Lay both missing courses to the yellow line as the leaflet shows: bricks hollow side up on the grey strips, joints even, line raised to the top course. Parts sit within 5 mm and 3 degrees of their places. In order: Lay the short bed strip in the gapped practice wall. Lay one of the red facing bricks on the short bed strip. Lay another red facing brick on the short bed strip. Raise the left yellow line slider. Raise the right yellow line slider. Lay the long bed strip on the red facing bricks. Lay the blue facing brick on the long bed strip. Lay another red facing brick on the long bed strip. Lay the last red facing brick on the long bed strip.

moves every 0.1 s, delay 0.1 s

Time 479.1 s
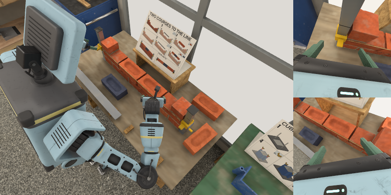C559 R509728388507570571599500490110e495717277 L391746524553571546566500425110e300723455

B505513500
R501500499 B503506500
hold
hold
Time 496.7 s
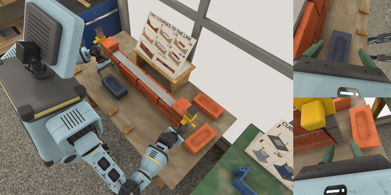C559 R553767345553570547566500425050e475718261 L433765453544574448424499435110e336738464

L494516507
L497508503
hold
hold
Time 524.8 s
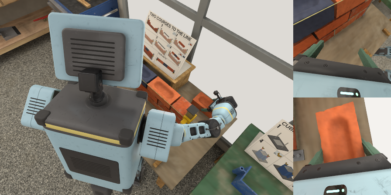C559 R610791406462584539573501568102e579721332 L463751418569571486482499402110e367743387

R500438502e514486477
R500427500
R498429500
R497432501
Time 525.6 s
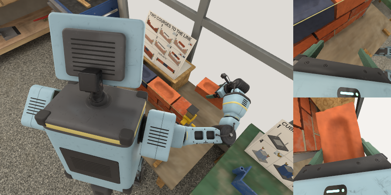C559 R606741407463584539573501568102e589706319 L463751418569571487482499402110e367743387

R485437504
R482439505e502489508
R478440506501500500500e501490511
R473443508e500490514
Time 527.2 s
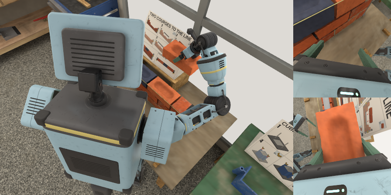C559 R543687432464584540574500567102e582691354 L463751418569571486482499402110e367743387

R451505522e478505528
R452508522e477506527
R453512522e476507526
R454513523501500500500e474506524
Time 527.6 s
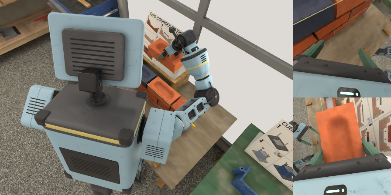C559 R525692441464584540574500567102e574693363 L463751418569571486482499402110e367743387

R454513523e473505523
R455515523e472506522
R456517523e470506521
R457516523e470505519
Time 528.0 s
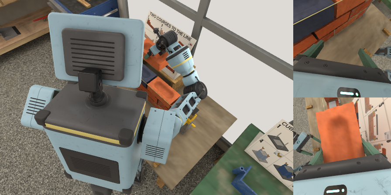C559 R503703454464584540575500567102e559697376 L463751418569571486482499402110e367743387

R459515521e470504517
R468513516e475503513
R478505511e483501508
R491498505e492499504
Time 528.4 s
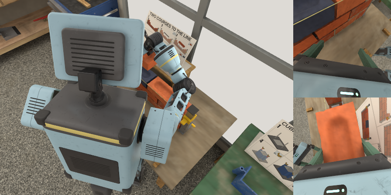C559 R490711462464584540575500567102e550699382 L463751418569571487482499402110e367743387

R498495500e499498501
Re502497499
R501491498
hold
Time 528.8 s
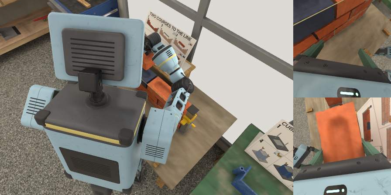C559 R488712463464584540575500567102e547699383 L463751418569571487482499402110e367743387

B501504500
B503510500
B506517500
B508523500
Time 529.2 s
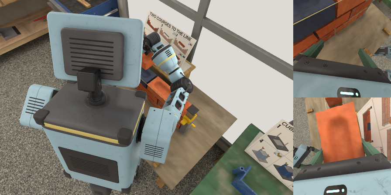C559 R486712464464584540574500567102e544699385 L460751420569571487482499402110e364743389

B510528500
B511531500
B512534499
B512534499
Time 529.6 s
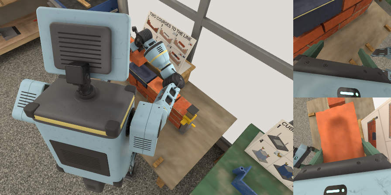C559 R474712472464584540574500567102e533699392 L448751428569571486482499402110e352743397

B511534500
B511532500
R501492497501501501500 B510528500
B508523500
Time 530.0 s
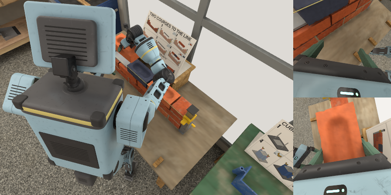C559 R461712481464584541575500566102e521699400 L436751436569571486482499402110e340743405

B506517500
B503510499
hold
hold
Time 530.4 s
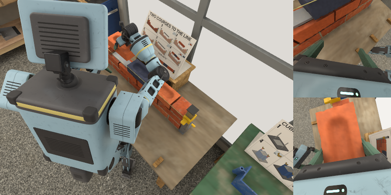C559 R457712484464584541575500566102e516700403 L431751439569571486481499402110e336743408

hold
hold
hold
hold
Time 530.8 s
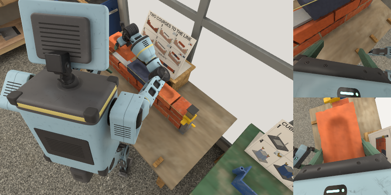C559 R458712483464584541575500566102e517700403 L432751438569571486481499402110e336743407

hold
hold
R499499505
R497507515
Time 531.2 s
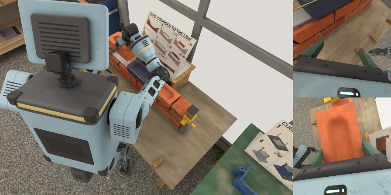C559 R457712483464584541575500566102e516700403 L432751438569571486481499402110e336743408

R494516526
R493519533
R493515529500501499500
R495507520
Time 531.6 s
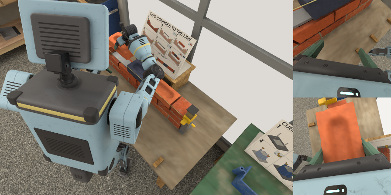C559 R455722496463584540575501566102e509700406 L432751439569571486481499402110e336743408

R498498508
R500494500
hold
hold
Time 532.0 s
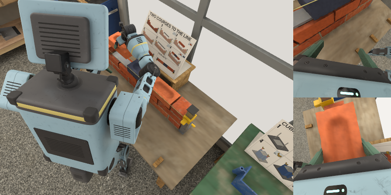C559 R454725500465584541576500565102e503698409 L432751439569571486481499402110e336743408

hold
hold
hold
R500491497
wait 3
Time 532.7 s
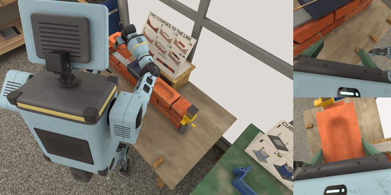C559 R454724499465584540576500566102e503698408 L432751439569571486481499402110e336743408

R502501500
R503512501
R503526500
R502532499
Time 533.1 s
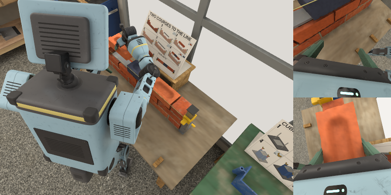C559 R454732500464584541576500566102e503701408 L432751439569571486481499402110e336743407

R499532496
R496527494
R493517492501499500500
R492509491
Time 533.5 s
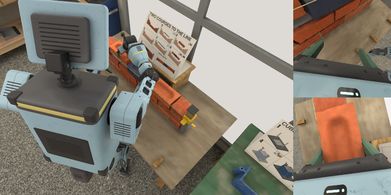C559 R453747499464584541575500566102e502708405 L432751439569571486481499402110e336743408

R495504493
R499504495
R501504498
R501503498
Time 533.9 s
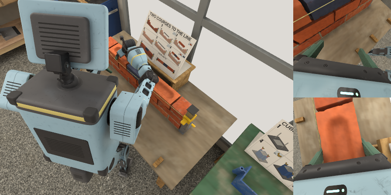C559 R452751498464584541575500566102e502710404 L432751439569571486481499402110e336743408

hold
hold
hold
hold
R500506499500500499510
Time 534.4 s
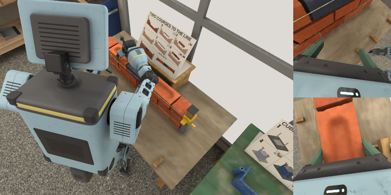C559 R452751498464584541575500566102e502711404 L432751438569571486481499402110e336743407

R500505499
R500504499
R500500499
R500499499
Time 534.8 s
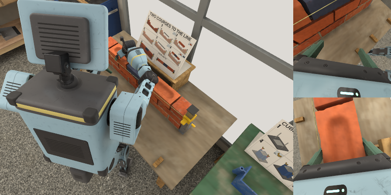C559 R451752498464584541575500566110e501711404 L432751438569571486481499402110e336743407

R501497500
R500493500
R500487500
R500475500500500500500
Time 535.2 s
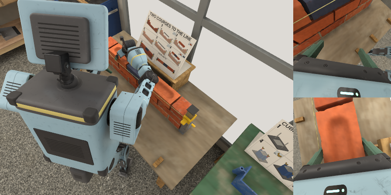C559 R451750498464584541575500566110e502710405 L432751438569571486481499402110e336743407

R500464499
R499458494e507488503
R497458487
R495466474
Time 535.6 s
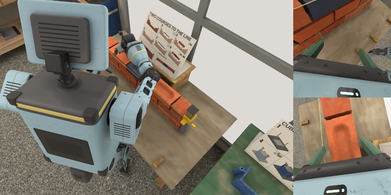C559 R451735496464584541575500566110e505705406 L432751438569571486481499402110e336743407

R493476462
R491486456
R489492457
R489497465
